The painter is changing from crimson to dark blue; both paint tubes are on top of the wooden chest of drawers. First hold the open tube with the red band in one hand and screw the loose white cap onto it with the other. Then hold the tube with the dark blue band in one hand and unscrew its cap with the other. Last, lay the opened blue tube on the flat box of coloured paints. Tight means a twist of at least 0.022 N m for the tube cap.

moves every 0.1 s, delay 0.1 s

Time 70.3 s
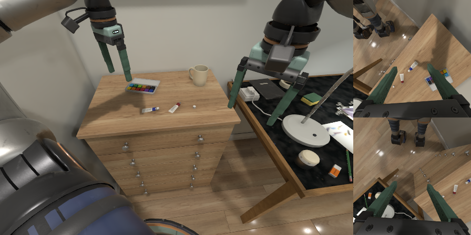C545 R546563313500600500422500562080e582514251 L457565361500600500421500562080e407523313

hold
R503503506501504501500 L500502512505499499500
R507507516504511502500 L501506530513498497500
R506508517504511502500 L501506529513498496500
R503504508 L500503514507499498500e497499496
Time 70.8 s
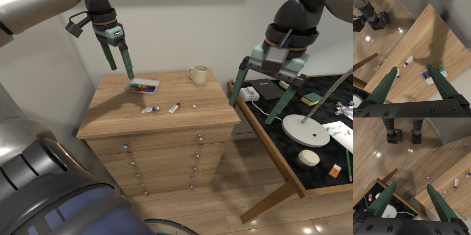C546 R548565317498600504429495570080e582516252 L457567370503599513420495560080e406526314

Le500487493
R501502505502506501460 L501499509505500499460e500490494
R504510519506520504460 L501501534516499496460e496505498
R506516531509530507460 L502500557527499494460
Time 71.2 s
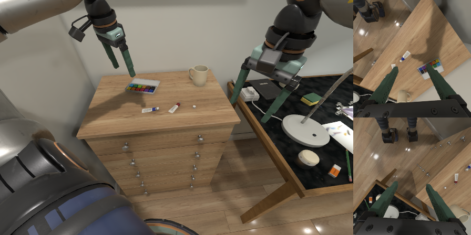C545 R549567321496600509440490579066e583517253 L457567378506596526419489558066e405524312

R507518535510534510462 L505493567533500493462
R508518535510535512500 L508483567536502493500
R508517535509535514500 L511474562537504494500
R508517535508535515500 L515467554538506495500
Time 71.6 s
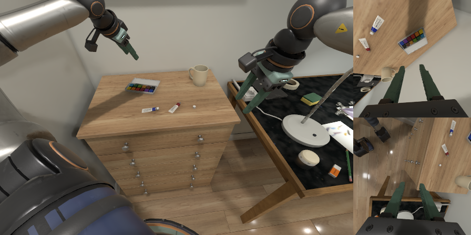C545 R552574335490596525484474595034e585521254 L459562403515575564418473551034e403532313

R507518536508535517500 L520461546538508496500
R507518535507533518500 L525456536537510498500e504537509
R508517536507533520500 L529453525537512499500e508549514
R508517535506532521500 L532454515537513501500
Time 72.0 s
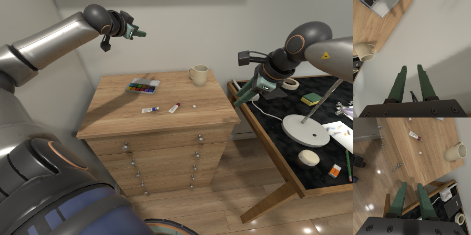C545 R556583352482588545547468582028e586531257 L470543422531524592424448539028e404551318

R507518533505530522500 L539453504536514502500
R508520530505529524500 L542459494535515505500
R509522525505527524500 L546465485534515507500
R511521519504523522500 L549472478533516508500
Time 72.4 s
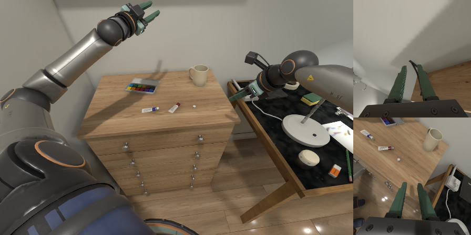C545 R560592365476576560585487551028e587541259 L488525420551480584435427522028e412566323

R512518511502515516500 L552481471531517510500
R511513504501509509500 L555491466530518513500
R506506501501504504500 L557503463528518516500
L556514462526518518500
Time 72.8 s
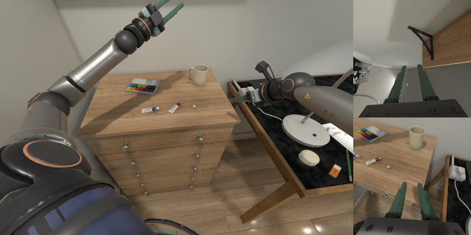C545 R564598368474571566593500536028e589546258 L509520408572461557451413503028e417569326

L556525463524518520500
L554536465522517522500
L549545468520516524500
L543552472518515526500
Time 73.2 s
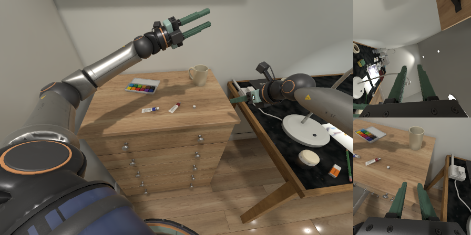C545 R564598368474570566593500536028e589547258 L533533392593473523478405478028e424565331

L538558476516514527500
L533564480514513529500
L525568485513512531500
L517572488512512533500
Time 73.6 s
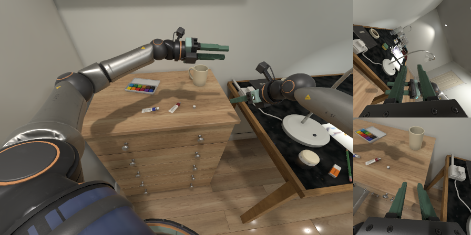C545 R564598368474570566593500536028e589547258 L549559382599511500510410457028e433561336

L507571493510511535500
L498569497509509537500
L488564501508507537500
L479558504507506538500
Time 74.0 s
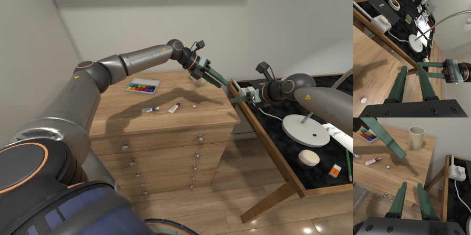C545 R564598368474570566593500536028e589547258 L550593380574566491549437439028e449554341

L471547507507504538500
L466536508506502537500
L463524508505500534500
L464514508504499530500
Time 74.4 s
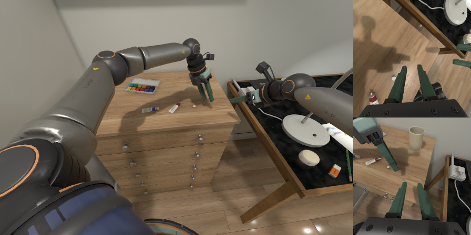C545 R564598368474570566593500536028e589547258 L538608383534594495569471433028e460549342

L468506506503498526500
L476501504503498520500
L488499502502499510500
L496500500500499503500
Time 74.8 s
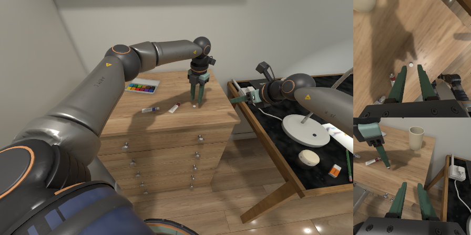C545 R564598368474570566593500536028e589547258 L525611385500600500576500435028e470545341

hold
L501501499500500500500
hold
hold
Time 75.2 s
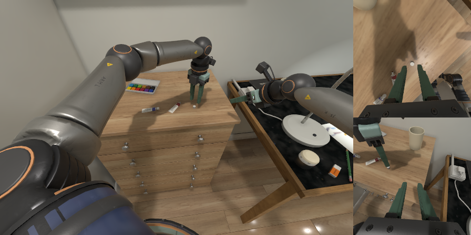C545 R564598368474570566593500536028e589547258 L525611385500600500576500435028e470545341

L500508500500500500494
L500517499
L499522498
L500520499
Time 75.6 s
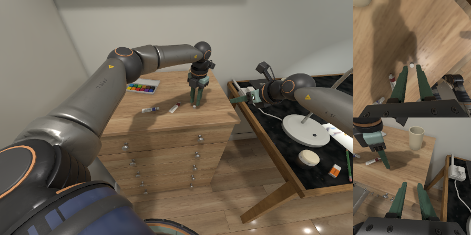C545 R564598368474570566593500536028e589547258 L525616385500600500576500435022e470547341

L500516500
L500512500
L500507500
hold
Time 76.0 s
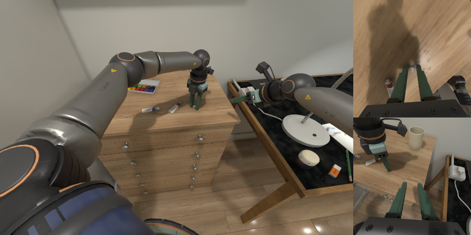C545 R564597368474570566593500536028e589547258 L525621385500600500576500435022e470550341

hold
L500502500
L500500500500500500497
hold
L500499501500500501497
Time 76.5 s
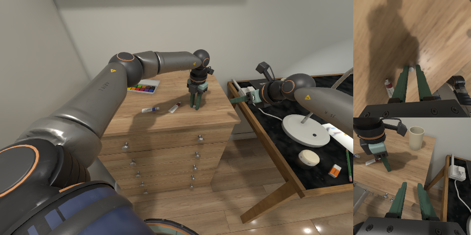C545 R564598368474570566593500536028e589547258 L525621384500600500576500435019e470550341

hold
L501500500500500500497
hold
L500500500
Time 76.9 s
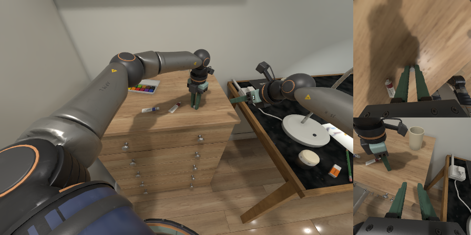C545 R564598368474570566593500536028e589547258 L525621385500600500576500435013e471550341

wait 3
L500489499
L502478497
L510478486e499483499
L518486475e502486499
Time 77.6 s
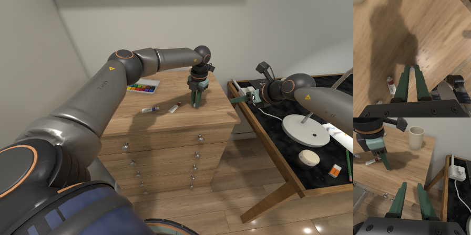C546 R564598368474570566593500536028e589547258 L526616384500600500576500435013e470547341

L523494468
L523502469
L518512477
L511519486
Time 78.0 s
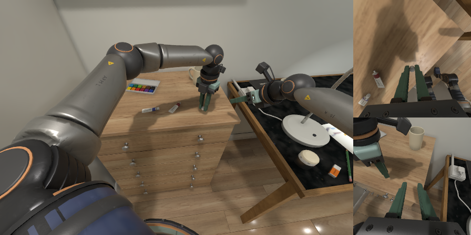C545 R564598368474570566593500536028e589547258 L535613372500600500576500435013e472544340

L504519494
L501516498
L500508500
L500503500500500500511
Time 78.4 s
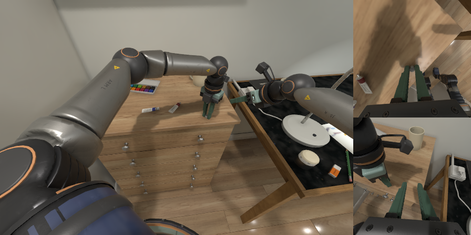C545 R564598368474570566593500536028e589547258 L537621368500600500576500435014e474547340

hold
hold
hold
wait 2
L500490500
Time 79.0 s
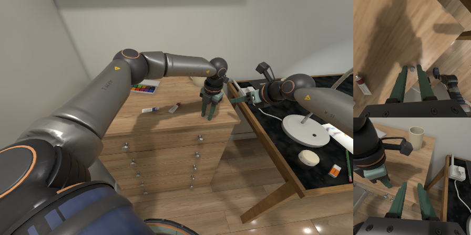C545 R564598368474570566593500536028e589547258 L537621368500600500576500435024e474547340

L499480501500500500514
L491474506501500499500
L481475510502500498500
L469483517503500497500
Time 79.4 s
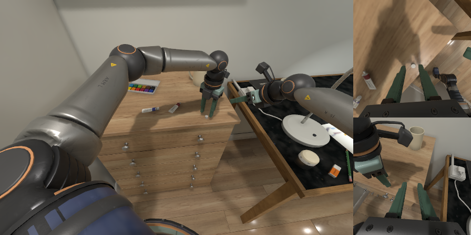C545 R564598368474570566593500536028e589547258 L535613370501600501576500435038e468543341

L460492523503500497500
L458498524503500498500
L460500523503500498500
L465501519503500498500
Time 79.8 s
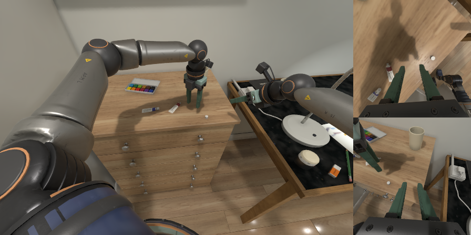C545 R564598368474570566593500536028e589547258 L520610378505600505576500435038e455542341

L471501516502500498500
L476501514
L482501511501500499500
L490500506
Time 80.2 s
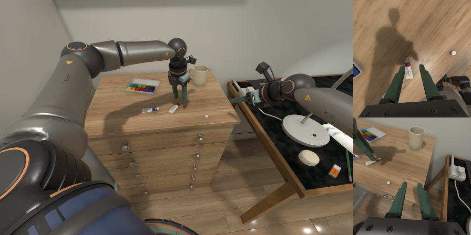C545 R564598368474570566593500536028e589547258 L507610385508599508576500435038e444543340

hold
hold
hold
hold
L500509499500500500497
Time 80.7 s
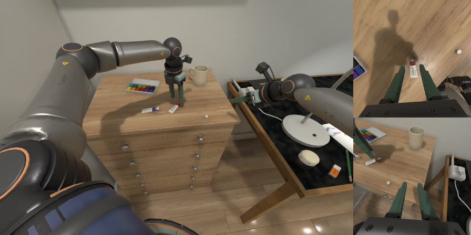C545 R564598368474570566593500536028e589547258 L504610387508599509576500435038e442544340

L500517498500499500496
L499522498e502503501
L500520500500499500497e503504501
L501516500e503504501
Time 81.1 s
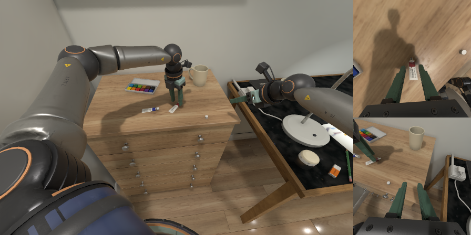C545 R564598368474570566593500536028e589547258 L504617386508599509577500436031e443546340

L501512500500500500497e503503501
L500507500e500504500
L500502500500500500497e500502500
hold
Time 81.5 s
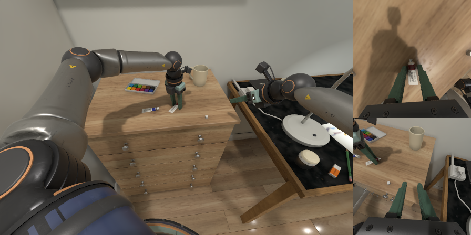C545 R564598368474570566593500536028e589547258 L504621387508599509577500436028e443547340

L499501501500500500497
hold
L499501501500500500497
hold
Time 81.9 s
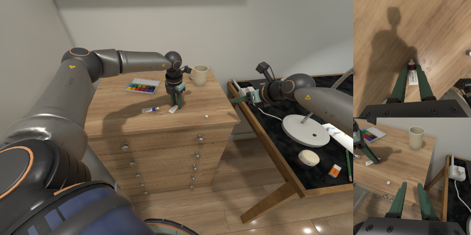C545 R564598368474570566593500536028e589547258 L504621387508599509577499436022e443547340

hold
hold
R490505498 L501493500500502499500
R479511497e496495502 L501484500500505498500
R471514495 L503480499498512494500
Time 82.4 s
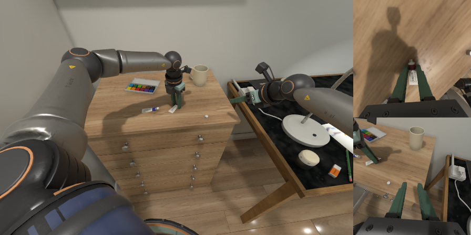C545 R562598368474570566593500536028e589547258 L504620387508599509576499435020e443546340

R468516494 L505482498497519490500
R467517494 L507484498497522488500
R468516495 L509485497498523488500
R474512496 L510486496500523487500
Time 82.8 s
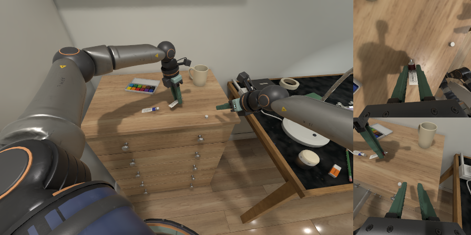C545 R547606365474570566593500537028e584544261 L507611386525597501553487417020e438546339

R481509497 L512486496501522486500
R489506498 L513486496501522485500
L514486496502522485500
L514488496504521485500
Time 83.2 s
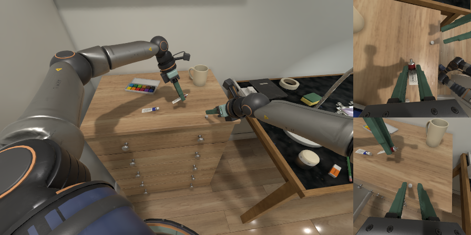C545 R540610364474570566593500537028e581543262 L512605384543590490519480404020e437549338

L515488496505520484500
L515488496505520484500
R500500500 L515488495506519483500
L515488495507519482500
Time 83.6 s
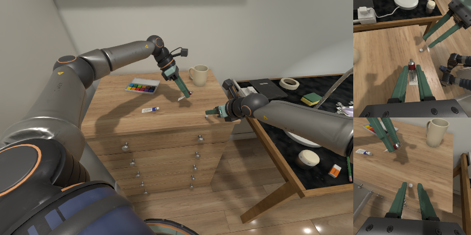C545 R540609364474570566593500537028e581543262 L519600382559578481485488402020e438552339

L514489496507517483500
L515489496507515484500
L514489496507512486500
L508493498504507492500
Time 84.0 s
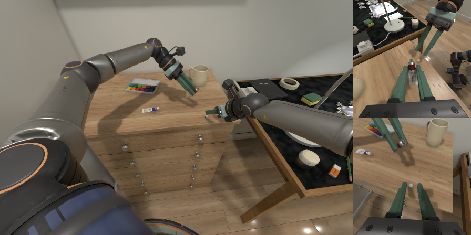C545 R540609364474570566593500537028e581543262 L524595381571566474463503407020e440555339

hold
hold
hold
R497509503500501500495
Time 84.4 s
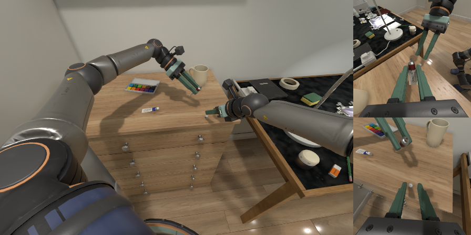C545 R540609364474570566593500537028e581543262 L526593380573562471457509410020e441556339

R495518506
R495522508
R496520508
R497517506
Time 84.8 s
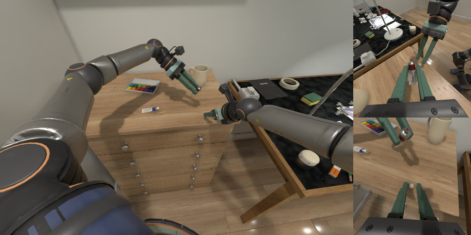C546 R538616366474570566593500536023e578549264 L526593380573562471457509410020e441556339

R498513504
R499507502
hold
hold
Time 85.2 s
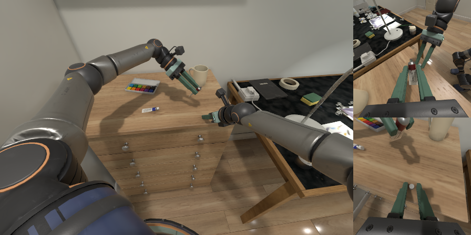C545 R537621369474570567593500536023e575554266 L526593380573562472458509410020e441556340

R499502500
R499500500499499500497
hold
L500500500
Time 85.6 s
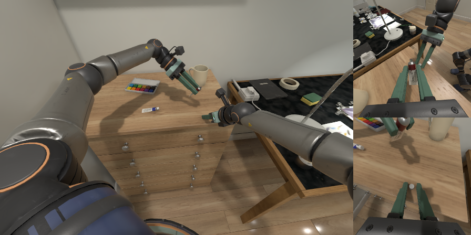C545 R537621368474570566593500536022e575554265 L526593380573562471458509410020e441556339

R500499500500500500497
hold
R500500500500500500497
R500500500
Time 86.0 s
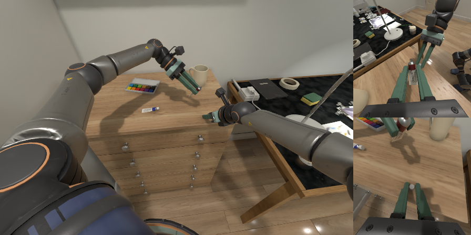C545 R537620368474571566593500536014e575554265 L526593380573562471457509410020e441556339

R500500500500500500497
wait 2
R500500500500500500496
R500500500500500500509
hold
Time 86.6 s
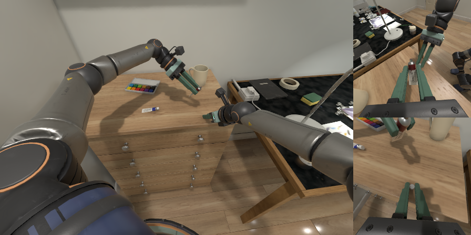C545 R537621368474571566593500536013e575554265 L526593380573562471457509410020e441556339

hold
hold
hold
R499488501503497501500
R498476501507493502500
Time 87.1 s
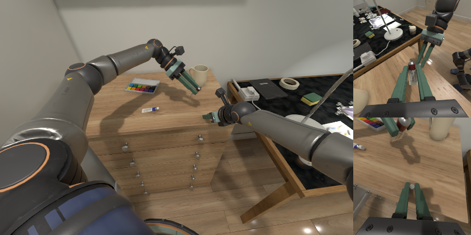C545 R537620368474570566593500537013e575554265 L526593380573562471458509410020e441556339

R497469501514487504500
R495467502520482505500
R496467503523482506500
R498468503524483505500
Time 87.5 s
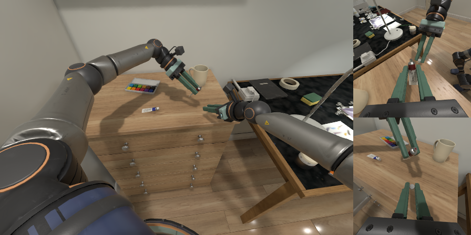C545 R535605369453548574582493557013e586562259 L526593380573562471457509410020e441556339

R499468502525484505500
R500468502527485505500
R501470502525488505500 L501498498
R500472501523491504500 L502494494501499499500
